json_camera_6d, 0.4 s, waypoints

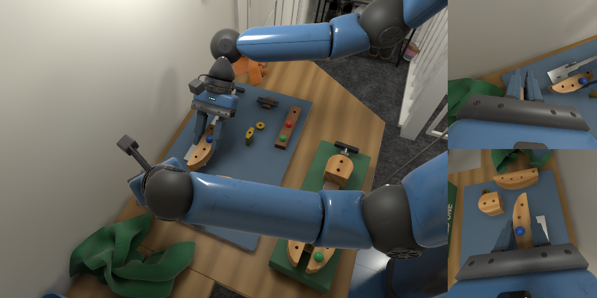R -41 -16 746, -22 94 28, -92 -29 27, 35. L -155 52 664, -35 -6 94, 83 -48 28, 13. Base. Camera 672, -6 -57 -82
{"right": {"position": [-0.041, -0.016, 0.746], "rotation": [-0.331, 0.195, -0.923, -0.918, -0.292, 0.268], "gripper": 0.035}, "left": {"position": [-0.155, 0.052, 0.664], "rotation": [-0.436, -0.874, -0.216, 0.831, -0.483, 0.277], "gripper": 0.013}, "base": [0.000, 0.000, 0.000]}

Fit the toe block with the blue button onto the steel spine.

{"right": {"position": [-0.039, -0.016, 0.745], "rotation": [-0.331, 0.195, -0.923, -0.918, -0.291, 0.268], "gripper": 0.025}, "left": {"position": [-0.155, 0.052, 0.664], "rotation": [-0.436, -0.874, -0.216, 0.831, -0.483, 0.276], "gripper": 0.013}, "base": [0.000, 0.000, 0.000]}
